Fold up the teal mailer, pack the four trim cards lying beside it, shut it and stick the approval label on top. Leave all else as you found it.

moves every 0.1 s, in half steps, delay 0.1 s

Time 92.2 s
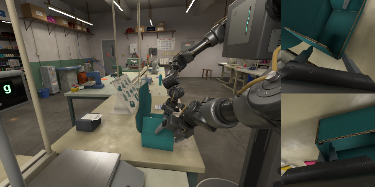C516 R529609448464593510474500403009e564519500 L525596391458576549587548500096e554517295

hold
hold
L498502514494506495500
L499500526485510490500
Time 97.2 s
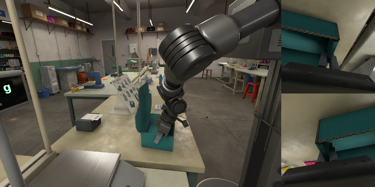C516 R529609448464593510473500404009e564519499 L514604393464593510472499404009e524502335

L502532504
L502536504500502497505
L502538504
L502538504
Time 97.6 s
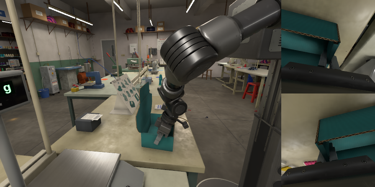C516 R529609448464593510473500404009e564519499 L513606393463592510473499404009e524503335

L502532504
L502520504
L502512504
L502510504
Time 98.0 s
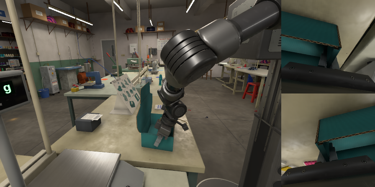C516 R529609448464593510473500404009e564519499 L513608393463592510473499404009e525505336

hold
hold
R497504500500498500540 L502504504500502497540
R497500500500498500540 L503498503500502497540
R496498499500500500540 L501498501501502499540
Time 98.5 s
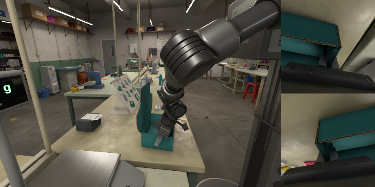C516 R529609448464593510474500403026e564519499 L514608393464593510472499404024e525505336

R499494499500500500540 L499494499501500499540
R501482499500500500536 L501484499500500500538
R503464500 L501466499500500500500
R503428505497504500500 L501428496504498498500e485454481
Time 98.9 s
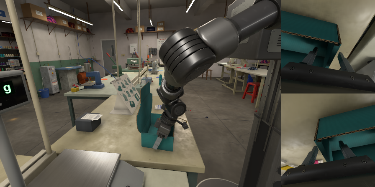C516 R529606448464593510474500403075e563519499 L514606393464593510472500404074e524504335

R507398519492512501500e467438525 L496394489511490494500e480430459
R507386552476544497500e461398565 L485376468531470480500
R508392587458578493500e478376612 L473372446550448464500
R510408616447602488500e523394652 L459374426562434451500
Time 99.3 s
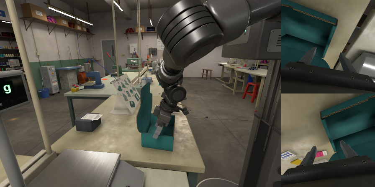C516 R530588454466594506457490410076e558508505 L512586389470594518485514402076e522492326

R508420627445610483500e564426663 L454378419563430441500
R497428633446612479500e586446651 L450380415560430433500
R479436626450606477500e582456618 L451382419554434427500
R441454597456602474500 L447384424546438424500
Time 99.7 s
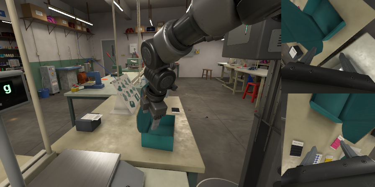C516 R529571481477597491406476477076e571489540 L503560372494586550547547425076e538476289

R408474565461596471500 L441392434541444421500
R390490534469586472500 L425418476535450421500
R394496521474574475500 L412450521529458422500
R412500515483548483500 L416476559522466426500
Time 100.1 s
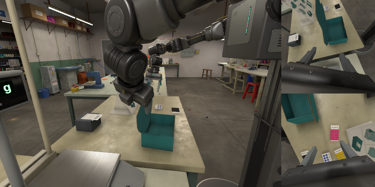C516 R511567490487597480407495538076e568488538 L490544365513570571587526458076e536473291

R433502515491524492500 L429490571516472437500
R464502511 L447498566509482460500
L461498551504492480500
L479498527
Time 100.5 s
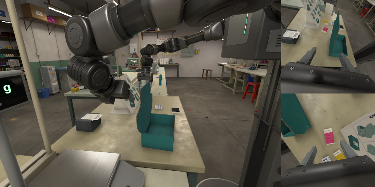C516 R502568492489597477412501547076e564487532 L478543377523558578596500471076e525476308

hold
R500500500 L499502499
hold
hold
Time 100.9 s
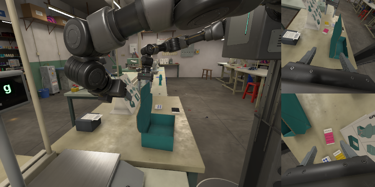C516 R502567491488597477412500547076e564487532 L476542379524557578596499471076e522476315

hold
hold
R504498498
L501500501
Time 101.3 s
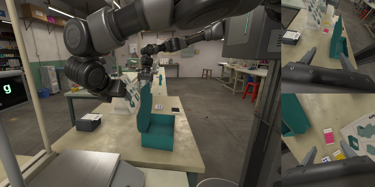C516 R502567492488597477412500547076e564487532 L476542379524557578596499471076e522476315

R503500500
hold
hold
hold
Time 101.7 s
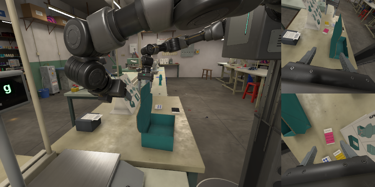C516 R502567492488597477412500547076e564487533 L477542379524557578596499471076e522477314

R500502500 L501502499
R500512500e500508500 L501512499e501510496
R501528499e500524500 L500528500e501526496
R500544500e501542501 L500544500e501544499
R499556501e500554500 L497556500e500554503
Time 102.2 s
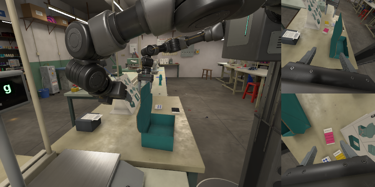C516 R502570491488597477412500547076e564489533 L477545379524557578596500471076e522479314

R499562501e501558499 L499562501e499558504
R500558500e501556499 L500558500e500556503
R501552499e500552500 L501552499e501552499
R501550499e500550500 L501550499e501550499
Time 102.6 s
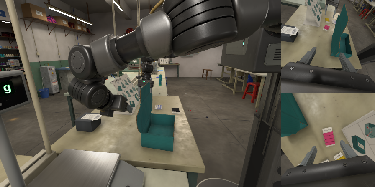C516 R502582492488597477412500547076e564502532 L476557379524557578596499471076e522492315

R501548499e501550501 L500548500e501550499
R501548501e501550501 L500548500e500550500
R501542501e500546503 L500542500e500546497
R500530500e500536503 L501530501e501536496
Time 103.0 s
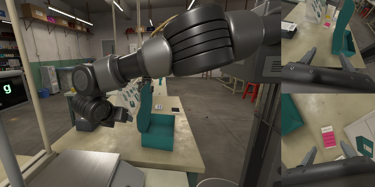C516 R502592491488597477412500547076e564512533 L476567379524557578596499471076e522501315

R500512500
R500502500 L500502500
hold
hold
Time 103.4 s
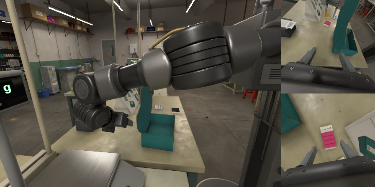C516 R502594492488597477412500547076e564514533 L476569379524557578596499471076e522504314

hold
R497530495
R494558489
R493576486
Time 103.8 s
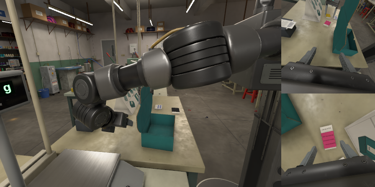C516 R502598491488597477412500547076e563517531 L476570379524557578596499471076e522504314

R491574486
R494562489
R495544490
R497522495
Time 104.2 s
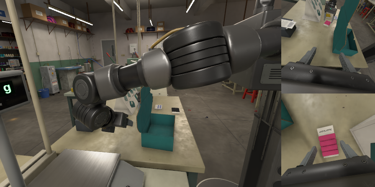C516 R501611489488597477412501547076e562523525 L476570379524557578596499471076e522504314

hold
R500502500
hold
hold
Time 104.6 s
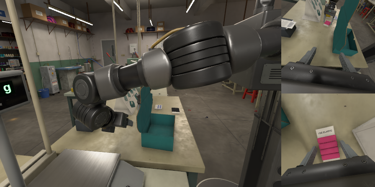C516 R500613488488597477412500547076e562524524 L476570379524557578596499471076e522504314

R501500501500502500473
hold
hold
hold
hold
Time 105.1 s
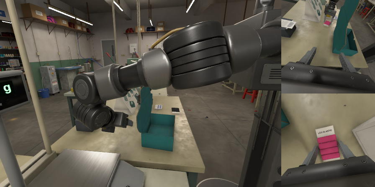C516 R500613488488597477412500548059e562524524 L476570379524557578596499471076e522504314

hold
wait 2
R515454498500496500500
R537410498500494500500
R571394499501490501500e537448578
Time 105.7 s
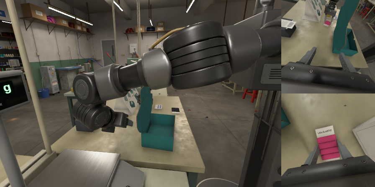C516 R502608488488597477412500547059e564521529 L476570379524557578596499471076e522504314

R605412496500488500500
R628424488499484499500e557456580
R630434471499484499500e546456562
R608456427500484497500e504460517
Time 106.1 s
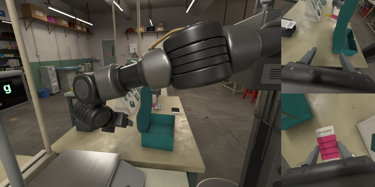C516 R518593487488597477409499541059e571515541 L477570379524557578596499471076e522504314

R578478385500484497500e461478468
R542494353500484497500e427498422
R516500343499486499500e414498398
R491502348499490499500e412490379
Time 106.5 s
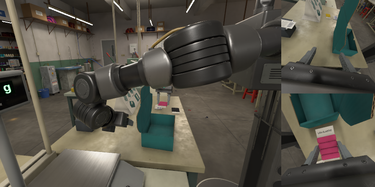C516 R535587465492597476405500530059e563510533 L477570379524557578596499471076e522503314

R473500356e420488373
R462498362
R459504368
R460522382
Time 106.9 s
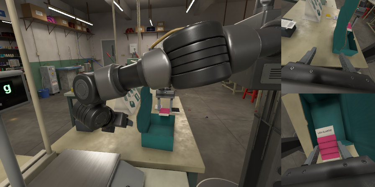C516 R530587437493597475404500527059e549509508 L476570379524557578596499471076e522504314

R466544406
R477568442
R486580474
R494582495
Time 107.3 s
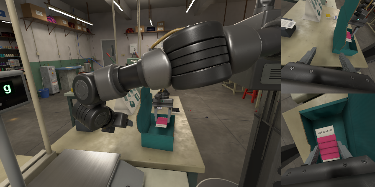C516 R524597420494597475404501527059e547517493 L476570379524557578596499471076e522504314

R497574503
R499556504
R500540503 L501500499
R499524501
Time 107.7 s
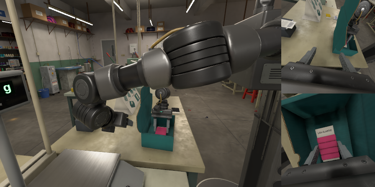C516 R524610420493597475404500527059e550524491 L476570379524557578596499471076e522504314

R500516500
hold
hold
hold
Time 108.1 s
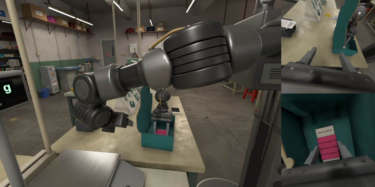C516 R524612420493597475404500527059e550525491 L477570379524557578596499471076e522504314

R501502501500500500517
hold
hold
hold
R500472500
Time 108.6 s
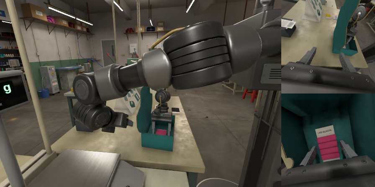C516 R524613420493597475404500527076e550525491 L477570379524557578596499471076e522504314

R503426500
R508390512
R519382536
R530406572
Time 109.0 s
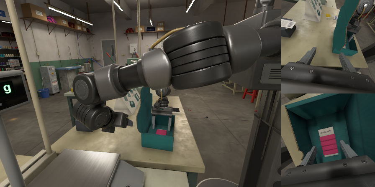C516 R524601420493597475404500527076e548519493 L476570379524557578596499471076e522504314

R539444607
R546478632e542480625
R551492641
R557500641501496499500
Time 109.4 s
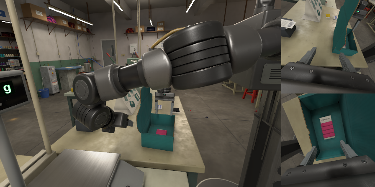C516 R532588442492597475404499527076e555511519 L477570379524557578596499471076e522504314

R562506635
R567512629501494499500
R568514625
R567516618499494499500e602494599
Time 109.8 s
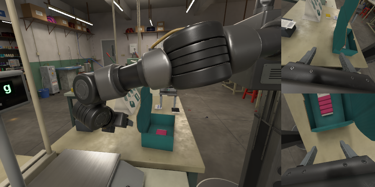C516 R543589468493597475403499524076e572511543 L477570379524557578596499471076e522504314

R565516614
R562516605500496500500
R558514597500496500500
R551512588500496500500
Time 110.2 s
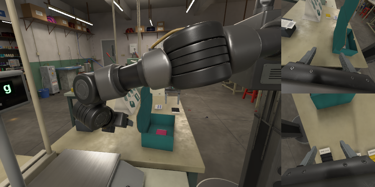C516 R554592487494597475402500522076e587510556 L477570379524557578596499471076e522504314

R546512578501496499500
R538510566
R532508555
R522506538
